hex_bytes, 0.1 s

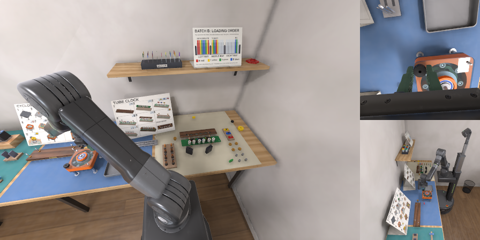R -530 611 444, 0 100 0, 13 0 -99, 25. Base. Head -9 41. Camera 723, 0 66 75, 100 0 0

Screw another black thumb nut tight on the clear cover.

800800800800800800A28800800800800800
